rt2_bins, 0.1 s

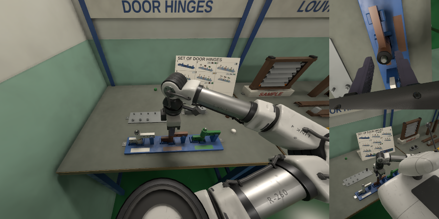R 543 -46 117, 2 0 -100, -100 0 -2, 35. Base. Camera 252 -4 519, 72 -3 -69, -4 -100 0

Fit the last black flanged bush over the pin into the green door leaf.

0 136 127 134 128 128 128 173 128 128 128
